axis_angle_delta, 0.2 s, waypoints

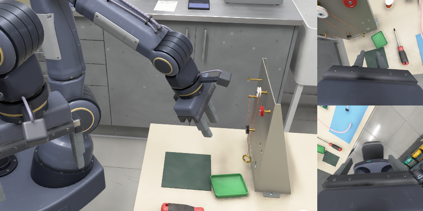R 375 32 318, 0 0 -100, 0 -100 0, 110. L 296 443 180, 16 41 -90, 49 -82 -29, 33. Camera 792 -32 717, -68 45 -58, 55 84 0

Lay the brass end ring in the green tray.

right position: 0.1 0.0 -0.1
left position: 0.4 3.0 -4.1; rotation: 0.61 -0.40 0.68 8.8
